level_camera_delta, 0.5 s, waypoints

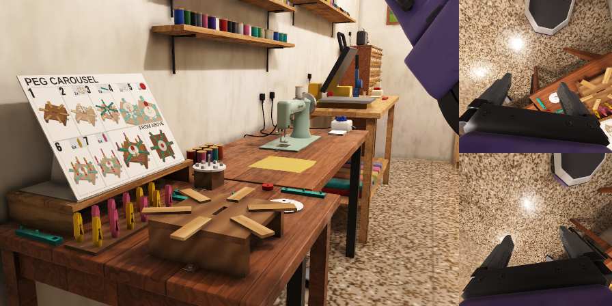R 862 54 837, 0 100 0, -94 0 -33, 94. L 424 11 773, 0 100 0, -94 0 -33, 94. Base. Camera 346, 0 21 98, 100 1 0

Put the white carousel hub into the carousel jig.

R499500501500500500500 L498500500500500500500 B556500503
